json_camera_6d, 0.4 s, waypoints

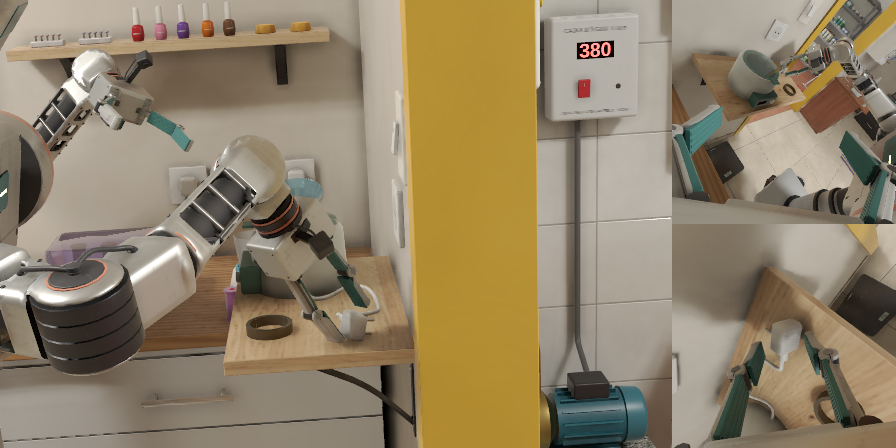R 11 123 1444, 46 71 53, -56 70 -45, 54. L -320 -156 1849, 54 51 -67, -68 -19 -70, 144. Camera 527, -6 -96 -26
{"right": {"position": [0.011, 0.123, 1.444], "rotation": [0.691, 0.091, -0.717, -0.556, 0.701, -0.447], "gripper": 0.054}, "left": {"position": [-0.320, -0.156, 1.849], "rotation": [0.487, -0.838, -0.245, -0.683, -0.191, -0.705], "gripper": 0.144}}

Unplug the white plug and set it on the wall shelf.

{"right": {"position": [0.005, 0.114, 1.439], "rotation": [0.691, 0.088, -0.718, -0.555, 0.700, -0.448], "gripper": 0.064}, "left": {"position": [-0.320, -0.156, 1.850], "rotation": [0.487, -0.838, -0.245, -0.683, -0.190, -0.705], "gripper": 0.144}}
